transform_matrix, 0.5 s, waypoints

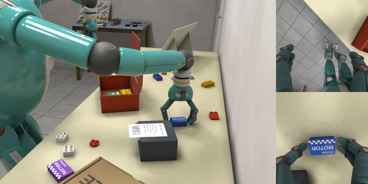R 590 -315 18, 0 0 -100, 98 -19 0, 75, tips 0 -47 146, 12 45 147, -12 46 147. L 351 258 176, 0 -1 -100, 17 -99 1, 126, tips 0 75 145, 12 -74 147, -12 -74 147. Base. Camera 199 -1069 498, 27 88 -40, 96 -29 1
right matrix: 0.191 0.982 0.000 0.590 0.982 -0.191 -0.001 -0.315 -0.001 0.001 -1.000 0.018; gripper: 0.075; thumb: 0.000 -0.047 0.146; index: 0.012 0.045 0.147; middle: -0.012 0.046 0.147
left matrix: 0.985 0.170 0.003 0.351 0.170 -0.985 -0.006 0.258 0.002 0.006 -1.000 0.176; gripper: 0.126; thumb: 0.000 0.075 0.145; index: 0.012 -0.074 0.147; middle: -0.012 -0.074 0.147
base: 0.000 0.000 0.000

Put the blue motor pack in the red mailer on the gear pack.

right matrix: 0.194 0.981 0.006 0.590 0.981 -0.194 -0.003 -0.315 -0.002 0.006 -1.000 0.020; gripper: 0.067; thumb: 0.000 -0.043 0.146; index: 0.012 0.041 0.147; middle: -0.012 0.042 0.147
left matrix: 0.987 0.160 -0.002 0.351 0.159 -0.987 -0.002 0.258 -0.002 0.002 -1.000 0.176; index: 0.012 -0.073 0.147
